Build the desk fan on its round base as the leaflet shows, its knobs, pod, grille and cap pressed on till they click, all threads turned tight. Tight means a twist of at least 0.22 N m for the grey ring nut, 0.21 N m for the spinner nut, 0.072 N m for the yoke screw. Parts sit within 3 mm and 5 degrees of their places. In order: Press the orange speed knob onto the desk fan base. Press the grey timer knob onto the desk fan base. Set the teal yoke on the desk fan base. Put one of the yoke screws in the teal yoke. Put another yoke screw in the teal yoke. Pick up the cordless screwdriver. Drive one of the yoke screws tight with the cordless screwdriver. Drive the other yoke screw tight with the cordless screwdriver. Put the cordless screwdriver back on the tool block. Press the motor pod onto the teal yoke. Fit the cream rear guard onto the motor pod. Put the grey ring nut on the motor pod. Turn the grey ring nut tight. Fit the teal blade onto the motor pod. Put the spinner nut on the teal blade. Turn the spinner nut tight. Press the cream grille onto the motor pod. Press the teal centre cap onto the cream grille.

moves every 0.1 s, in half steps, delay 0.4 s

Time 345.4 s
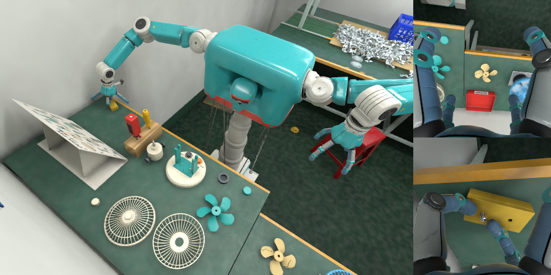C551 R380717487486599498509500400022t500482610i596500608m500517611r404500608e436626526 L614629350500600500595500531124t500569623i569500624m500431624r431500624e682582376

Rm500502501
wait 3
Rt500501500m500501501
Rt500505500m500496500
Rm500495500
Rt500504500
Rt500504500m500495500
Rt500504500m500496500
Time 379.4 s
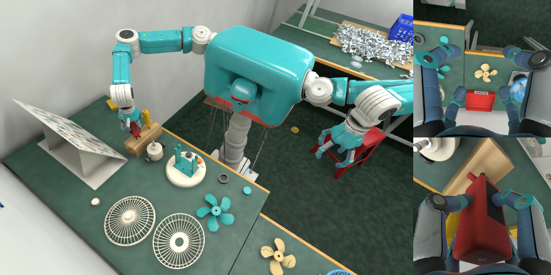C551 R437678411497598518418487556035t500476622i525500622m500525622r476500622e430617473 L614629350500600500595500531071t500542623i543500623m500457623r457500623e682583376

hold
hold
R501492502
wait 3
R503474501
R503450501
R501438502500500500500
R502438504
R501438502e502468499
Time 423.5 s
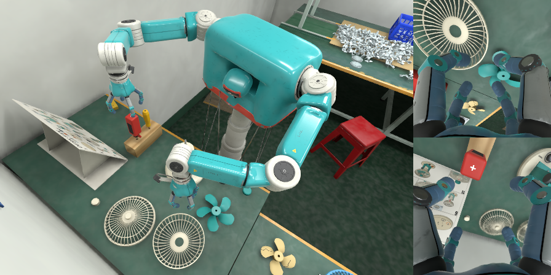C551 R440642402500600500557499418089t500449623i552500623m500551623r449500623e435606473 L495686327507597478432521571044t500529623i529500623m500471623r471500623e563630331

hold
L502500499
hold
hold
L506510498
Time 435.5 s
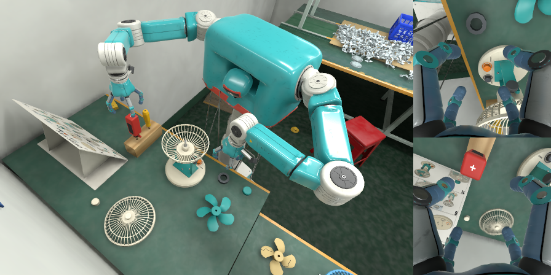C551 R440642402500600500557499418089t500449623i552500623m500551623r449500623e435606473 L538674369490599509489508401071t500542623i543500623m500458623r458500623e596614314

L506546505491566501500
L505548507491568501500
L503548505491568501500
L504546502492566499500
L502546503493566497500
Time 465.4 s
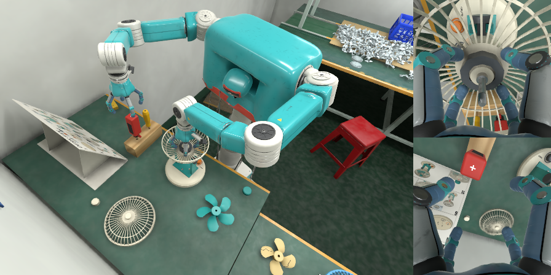C551 R440642402500600500557499418089t500449623i552500623m500551623r449500623e435606473 L495673382499600500529500404064t500539623i538500623m500462623r461500623e549604336

L503498500500392500500t500495500i495500500m500505500r505500500
L501496502500392500500t500495500i495500500m500505500r505500500e502500499
L501496502500406500500t500491498i487500497m500513497r513500497
L501498502500478500500t500498500i497500500m500502500r503500500
L501498502501556502500t500495498i493500498m500507498r507500498
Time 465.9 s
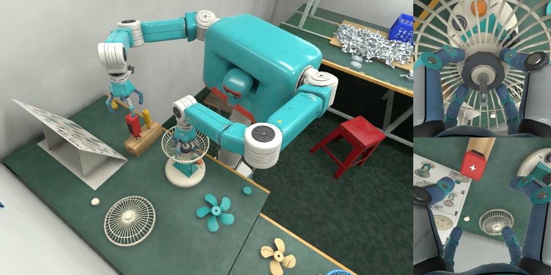C551 R440642402500600500557499418089t500449623i552500623m500551623r449500623e435606473 L496673382499600500597500475057t500535623i536500624m500465623r464500624e550606336

L501498502500592500500t500490497i487500496m500513496r514500496
L501498502500598500500t500488496i485500495m500515495r516500495
L501498502500598500500t500490497i486500496m500513496r514500496
L501498502500598500500t500491497i488500496m500512496r512500496e497492502
L501498502500598500500t500492498m500511497r511500497
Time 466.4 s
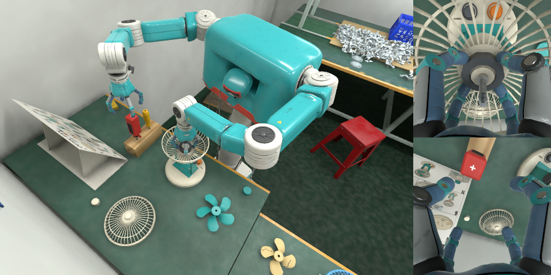C551 R440642402500600500557499418089t500449623i552500623m500551623r449500623e435606473 L496673382499600500600501494050t500532623i532500623m500469623r468500623e550606336

L501498502500598500500i489500497m500510497
L501498502500598500500r510500497
L501498502498598501500
L501498502498598501500i490500497e498494501
L501498502500598500500m500509497
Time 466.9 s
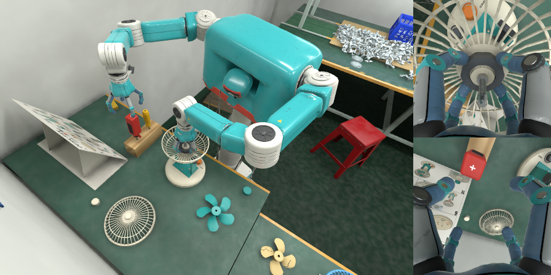C551 R440642402500600500557499418089t500449623i552500623m500551623r449500623e435606473 L496673382500600500556500417049t500532623i531500623m500469623r469500623e549605336

L500498503500598500500
L500498503500598500500
L500498503500598500500e498492501
L500498503500592500500
L501498502500558500500
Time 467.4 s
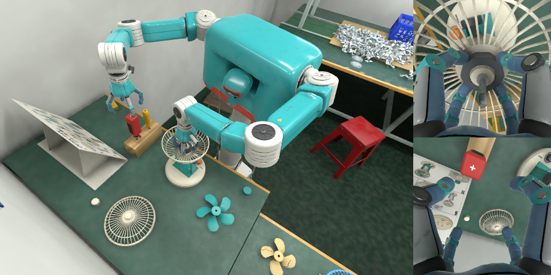C551 R440642402500600500557499418089t500449623i552500623m500551623r449500623e435606473 L496673382500600500468500405049t500532623i531500623m500469623r469500623e549604336

L501496502500522500500t500494498i490501497r507501498
Li491501498m501508499r506501499
Lt500492497i487501496m501511497r509501497
Lt500484494i476501490m501523491r521501492
Lt500475489i465501481m501534482r533501483
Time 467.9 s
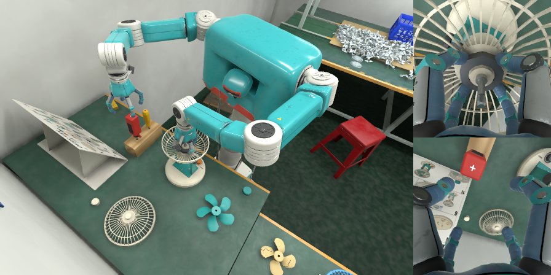C551 R440642402500600500557499418089t500449623i552500623m500551623r449500623e435606473 L496674382500600500414500448048t500531623i531500623m500470622r470500622e549603336

Lt500475488i464501480
L501496502498504501500i465501481m501533482
L501496502498510501500t500477489i466501482m501532483r531501484
L501496502500514500500t500477490i467501483m501532484r530501485
L501496502500516500500t500478490m501531484
L501496502500514500500m501531484
L501496502500510500500m501531484
Li468501484m501531485
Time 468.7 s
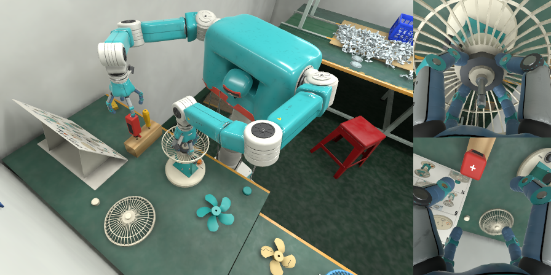C551 R440642402500600500557499418089t500449623i552500623m500551623r449500623e435606473 L496674382500600500412500452046t500530622i530500622m500470622r471500622e549603336

Lm501531485
Lm502531485
Lt500483493i474500489m501524489r523500490
Lt500494499i491500498m500509498r508500498
Lt500501500i501500500m500499500r499500500
Lt500502500i502500500m500498500r498500500
L501498502t500503500i503500500m500497500r497500500
Lt500504500i503500500m500497500r496500500
Lt500506500i505500500m500494500r494500500
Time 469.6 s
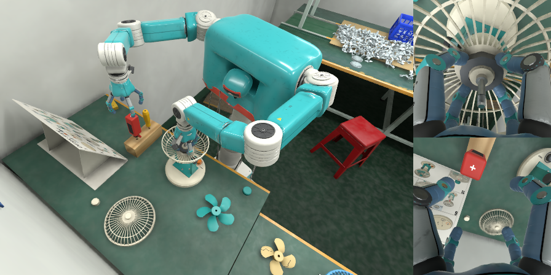C551 R440642402500600500557499418089t500449623i552500623m500551623r449500623e435606473 L496674382500600500410500456048t500531623i532500623m500469623r470500622e549603336

hold
Lr496500500
hold
hold
hold
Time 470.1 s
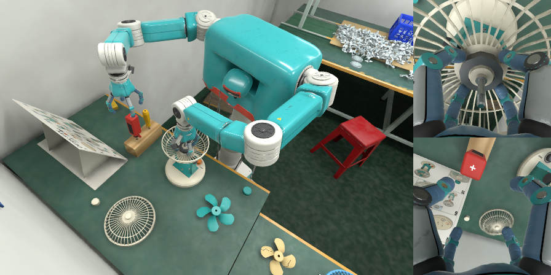C551 R440642402500600500557499418089t500449623i552500623m500551623r449500623e435606473 L496674382500600500409500458061t500538623i537500623m500463623r464500623e549603336

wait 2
L503494500
L503480500
L501462502
L501440502
L503424498500498500500
L516414481500482500500
L531418461500464500500e542444470
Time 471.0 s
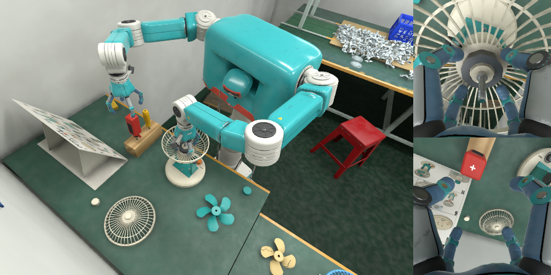C551 R440642402500600500557499418089t500449623i552500623m500551623r449500623e435606473 L496670382500600500409500458063t500539623i538500623m500462623r462500622e549601336

L547444435500456500500
L560476415500454497500
L561504407500454497500
L560522408502452499500
L556538413500452500500
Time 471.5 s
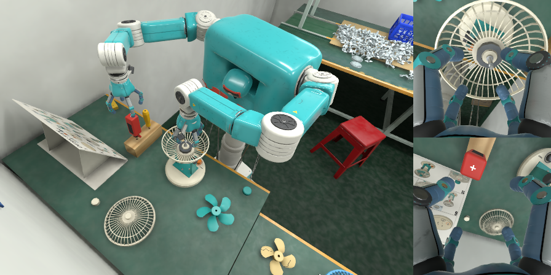C551 R440642402500600500557499418089t500449623i552500623m500551623r449500623e435606473 L501651373499600500421499439063t500539623i538500623m500462623r462500622e558589329

L555548416499454498500e572520470
L555558422499454498500e567520477
L555564426500454500500
L560568433498454501500
L562568439498454501500
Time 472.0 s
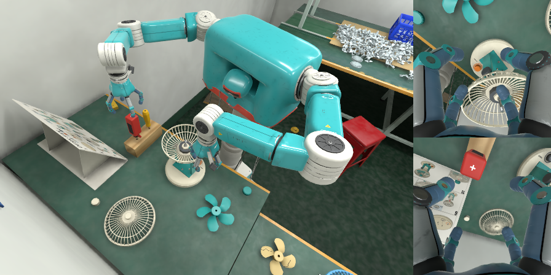C551 R440642402500600500557499418089t500449623i552500623m500551623r449500623e435606473 L517658349500600501455501411063t500539623i538500623m500462623r462500622e581592317

L561568444498456501500
L556566450498460501500
L543556464500466500500
L528542477500474500500
L515522490
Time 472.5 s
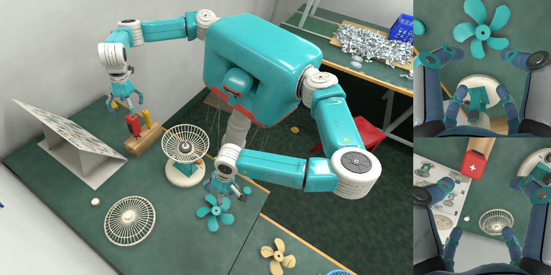C551 R440642402500600500557499418089t500449623i552500623m500551623r449500623e435605473 L533677330500600500497500400063t500539623i538500623m500462623r462500622e599599313

hold
L501498502
hold
hold
hold
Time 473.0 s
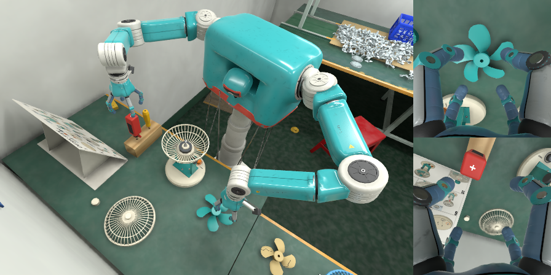C551 R440642402500600500557499418089t500449623i552500623m500551623r449500623e435605473 L539687324499600500516500401063t500539623i538500623m500462623r462500622e605604313

L501496502t500502501i503500501m500498501r496500501
Lt500510503i515500502m500490503r482500502
Lt500520503i533500499m500478503r464500499
L501496502500498500500t500529500i546500491m500471500r455500491
Lt500522499i543500485m500475498r464500489
Lt500515497i524500489r477500489
Li513500491m500493498r486500491
Li506500494r492500493
Li505500496
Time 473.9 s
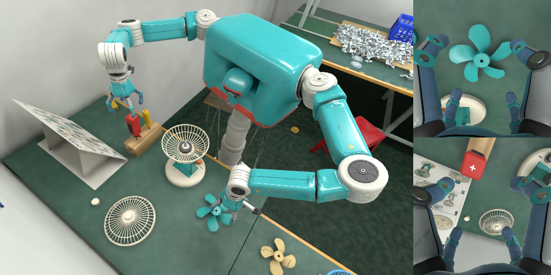C551 R440642402500600500557499418089t500449623i552500623m500551623r449500623e435605473 L539687324500600500516500401111t500563626i575500622m500438626r424500621e605604313

L501500502t500491500m500508500
L500502503500496500500t500487500m500512500
L498504504500492500500m500511500
L496508505500490500500t500492499m500510499
L497510507502488499500t500494500m500510500
